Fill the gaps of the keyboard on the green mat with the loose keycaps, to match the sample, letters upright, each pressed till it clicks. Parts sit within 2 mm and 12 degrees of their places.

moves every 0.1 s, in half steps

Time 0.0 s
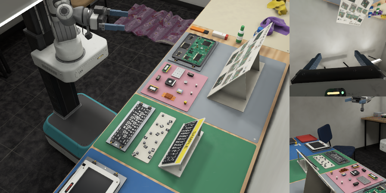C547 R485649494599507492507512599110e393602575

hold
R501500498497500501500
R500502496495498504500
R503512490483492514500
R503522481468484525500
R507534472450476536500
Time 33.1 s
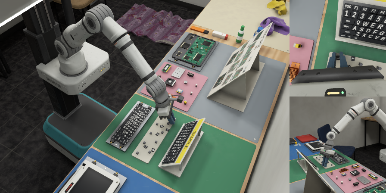C547 R536764458536593491476500403012e455656513

R500478500
R497472498500502500500
R487468495502512501500
R470472492503526504500
R447480484503550506500
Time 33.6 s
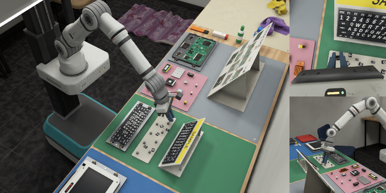C547 R533758457534593489468501405012e452653515

R423488478504570509500
R407494474505582507500
R404498472504588505500
R402502471503590504500
R400502470501592503500
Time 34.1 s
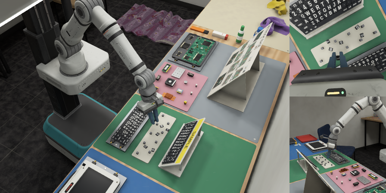C547 R511756450516595474415500447012e445647518

R399506471500592500500
R400508470497590501500
R404512472495588502500
R408512472492586502500
R420510476492574502500
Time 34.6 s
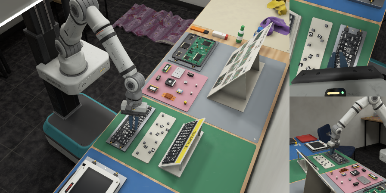C547 R487759443492594467402500522012e441645516

R436508480492558502500
R460506489495538502500
R480502496496520503500
R492500498
hold
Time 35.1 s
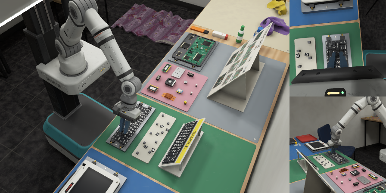C547 R477760440481593467413500550012e440646514

hold
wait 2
R499504502503500499500
R499508502
R500508500
R500506500
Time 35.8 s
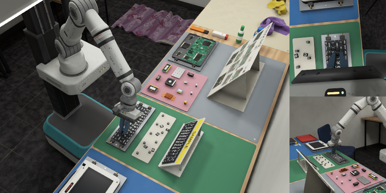C547 R477761440481593468413499550012e440646513

hold
R500502500500500500505
hold
hold
hold
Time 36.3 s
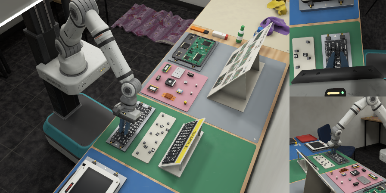C547 R477761440481593468413499550017e441647513

R499498502
R501492503
R503486504500500500483
R503488504
hold
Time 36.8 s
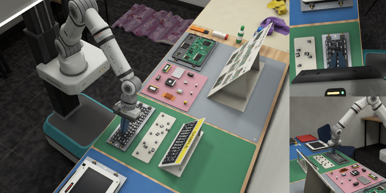C547 R478759441481593468413499550001e440646514

hold
hold
hold
R500504500
R500510500
R500512500
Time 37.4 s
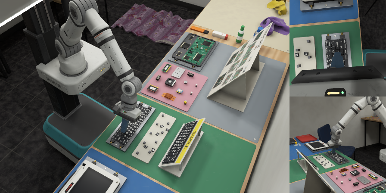C547 R478760441481593468413499550000e440646514

R500512500
R500508500
R500510500
hold
R498510499
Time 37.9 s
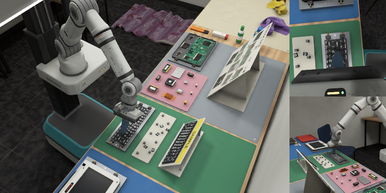C547 R478761441481593468413499550000e441647513

hold
hold
R500506500
R500500500502500501519
R501492498
R508484493504498497500
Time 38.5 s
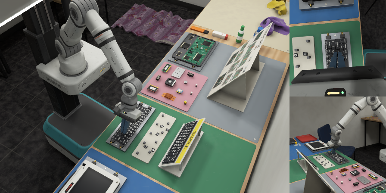C547 R478761441481593469413499550008e441647513

R531480481508492493500
R553484466517488491500
R577496451522482489500
R588504444527480488500
R595510441530478487500
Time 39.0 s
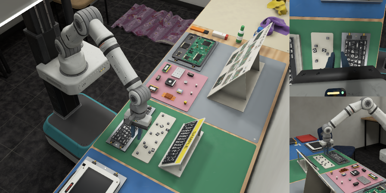C547 R494759431492598484408498538019e445655505

R591514443529478489500
R579514452524480490500
R562512463518486492500
R539506476512492495500
R519504486506496497500
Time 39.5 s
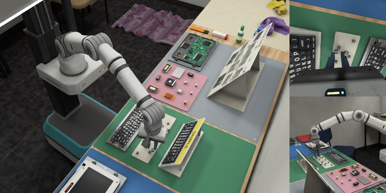C547 R510762421499600501404499526019e454677491

hold
R502500501
hold
hold
hold
R499506497497506501500
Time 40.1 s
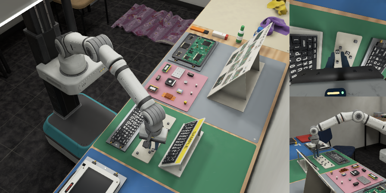C547 R511762420500600501403499525019e455678490

R501514498497510501500
R501518498
R500516500500504500500
R500510500
hold
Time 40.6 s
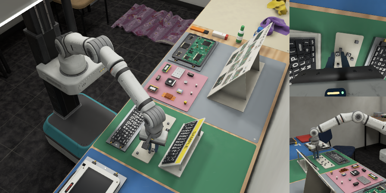C547 R511766420499600500405499531019e455679490

hold
R500498500500500500490
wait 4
R500500500500500500497
hold
hold
R499496502
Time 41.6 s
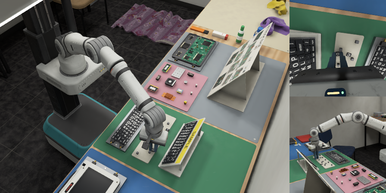C547 R511765420499600500405499531012e455680490

R499490502
R500478500
R500470500500498500500
R497470505500488500500
R492474514500472500500
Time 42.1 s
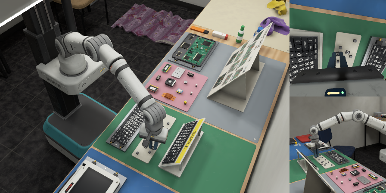C547 R511760420499600500404499528012e455677491

R486480529500448500500
R482486540500428500500
R480492548500414500500
R478496547500408500500
R477500549500406500500
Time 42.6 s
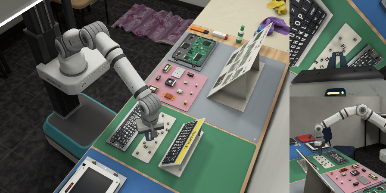C547 R507757430500600500406500466012e451665498

R477500549500406500500
R476498551499406502500
R477498549501406503500
R479498550501406503500
R479500550502406501500
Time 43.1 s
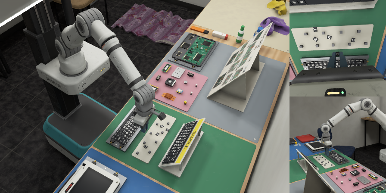C547 R501757443499600500461500408012e447655505

R476500551500406500500
R477500549500406500500
R477504549500406500500
R479508550502406501500
R477512549501408503500
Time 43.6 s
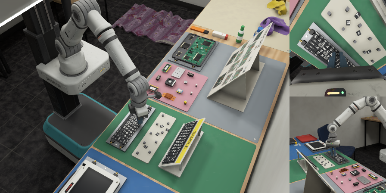C547 R495758455500600500541500409012e442648513

R481510547499412502500
R482510540500424500500
R485506531500440500500
R490504517502462501500
R497502510500482500500
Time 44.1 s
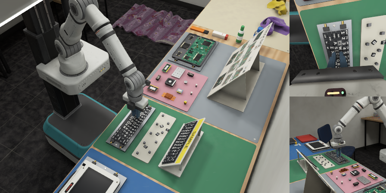C547 R491760464499600500585501447012e440644518

R498502503500494500500
hold
hold
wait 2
R500502500
R500506500503500499500
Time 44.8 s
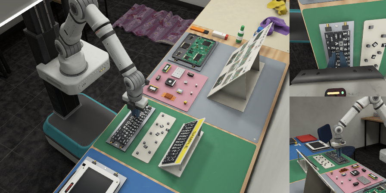C547 R491761465499600500586501450012e440644518

R500508500
R498508499
hold
R500502500500500500505
hold
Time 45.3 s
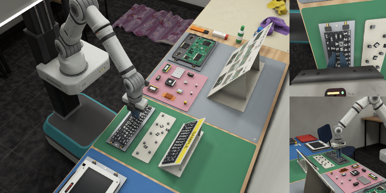C547 R491762465500600501586501450012e441645517

hold
hold
R500498500
R500492500
R499486502500500500483
R502488505505500496500
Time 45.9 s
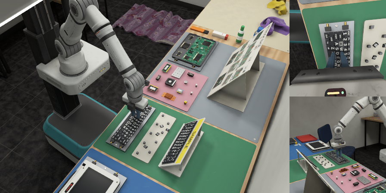C547 R491761465500600501586501450014e440644517

R506492510511500492500
R508496511516500493500
R508498511514500492500
R504500509510500494500
hold
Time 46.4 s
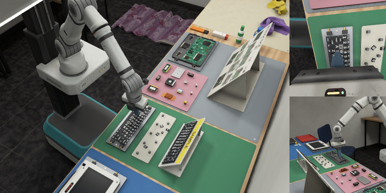C547 R493760467505599511586501450000e439644516

hold
hold
R500504500
R500510500
R500514500
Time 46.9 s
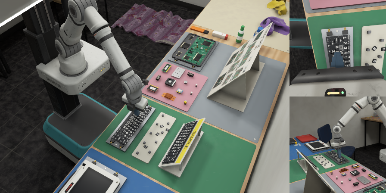C547 R493761467506599512586501450000e439645515

R500512500
R500508500
R500510500
hold
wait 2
R500504500
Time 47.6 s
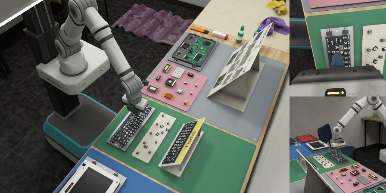C547 R493762467506599511586501450000e440645515

R500498500500500500519
R503486499500502500500
R512476495501508498500
R540474481507528495500
R570482465512550491500
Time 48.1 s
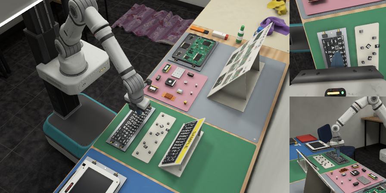C547 R498758465510599513579501439000e440646515

R598496451516568484500
R610504447516576479500
R602512452514572478500
R581516461511558481500
R552512476506538485500
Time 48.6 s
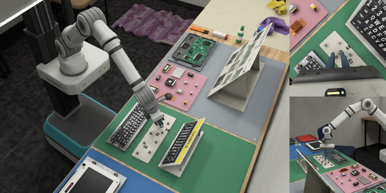C547 R521760453532594513534502406019e448656506

R526506487502520492500
R509502496
hold
hold
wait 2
R500506500499498497500
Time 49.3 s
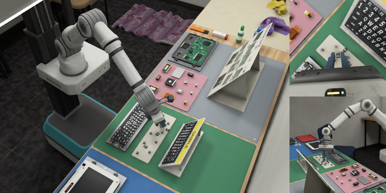C547 R523761452535593512529501404019e449657505

R500514500
R500518500
R500516500
hold
R500504500
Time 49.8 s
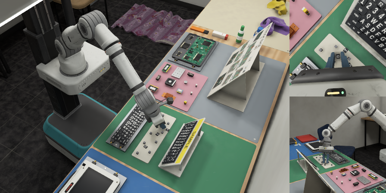C547 R523764452536593512530501405019e450659504

hold
R500500500500500500490
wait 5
R500500500500500500497
hold
hold
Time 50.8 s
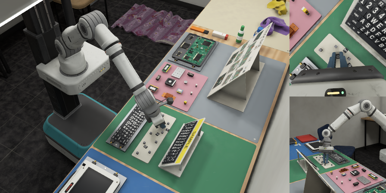C547 R523764452536593512530501405012e450659504

R500494500
R500488500
R499478502
R497472501499502502500
R492470502499512502500
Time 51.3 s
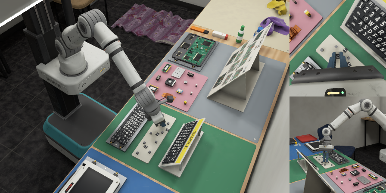C547 R523761452535593511529501404012e449657505

R483472502499528502500
R467480502500554504500
R452488503501578507500
R444494506502592508500
R441498504502596508500
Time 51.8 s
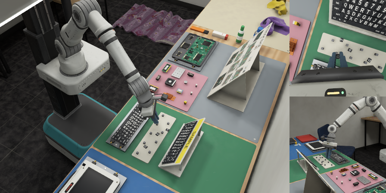C547 R514756453532595494479501402012e443648513

R442500502502598505500
R442500502503596504500
R442500505502596501500
R441500504500596500500
R443504503498596499500
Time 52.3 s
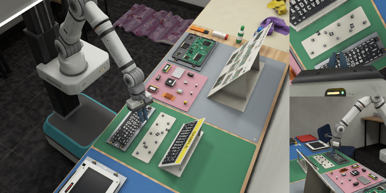C547 R500756454515595474413500450012e439642521

R443508503498596499500
R443510503496596500500
R442510502493596501500
R448510503493586501500
R458510502493570501500
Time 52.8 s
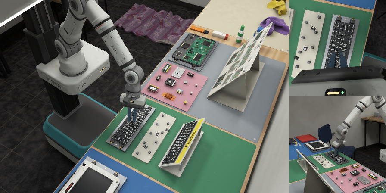C547 R485759455490594467404500528012e440642522

R471506502495548502500
R484504500497528501500
hold
R497500501
hold
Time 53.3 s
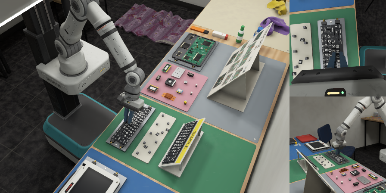C547 R481760455482593468413500550012e441642521

hold
hold
R500504500501500503500
R499506502
R500508500
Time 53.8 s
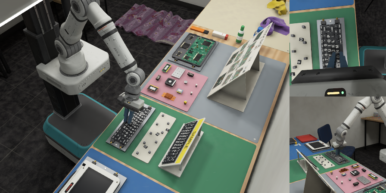C547 R481760455481593468413499550012e441643521

R500506500
R500504500
R500502500500502500505
hold
hold
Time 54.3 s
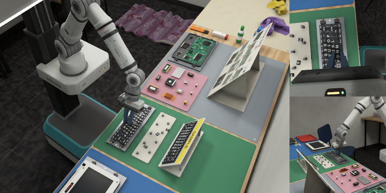C547 R481761455481593469414499550017e442643520

hold
hold
R498492499
R498486499500500500483
R498486499
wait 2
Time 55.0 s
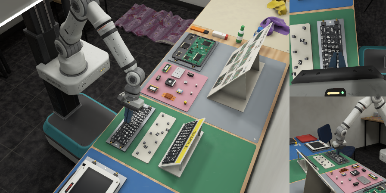C547 R481759455481593469414499550001e441643521

hold
hold
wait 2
R500506500
R500510500
R500512500
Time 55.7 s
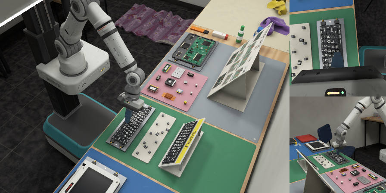C547 R481760455481593469414499550000e441643521

R500510500
R500510500
R500510500
hold
hold
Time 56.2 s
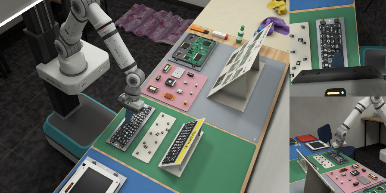C547 R481761455481593468414499550000e442643520

hold
hold
R498502499
R500498500502498501519
R503488499502496501500
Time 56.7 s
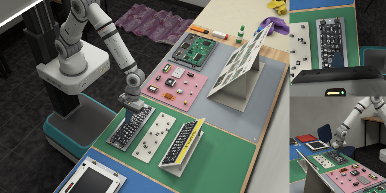C547 R481761455481593469413499550003e442643520

R511478497503490499500
R533476493504470497500
R560482487506444497500
R587490484506420497500
R602498481507406499500
